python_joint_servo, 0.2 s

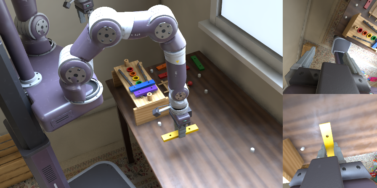R joints 28 45 38 93 1 2 -11, 349 -343 817, 1 -1 -100, -30 -95 0, 27. L joints 23 3 30 112 0 35 -23, 345 311 1064, 0 0 -100, 0 -100 0, 94. Torso joints 788. Base. Camera -196 -965 1743, 40 64 -65, 80 -60 -10
right.servo_j([0.490, 0.792, 0.671, 1.625, 0.010, 0.040, -0.193])
right.gripper.move(0.027)
left.servo_j([0.409, 0.053, 0.525, 1.947, 0.001, 0.616, -0.410])
left.gripper.move(0.094)
torso.move(0.788)
base.move(0.000, 0.000, 0.000)

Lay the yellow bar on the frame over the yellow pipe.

right.servo_j([0.357, 0.659, 0.659, 1.753, -0.027, 0.062, -0.033])
right.gripper.move(0.017)
left.servo_j([0.410, 0.053, 0.525, 1.946, 0.002, 0.616, -0.411])
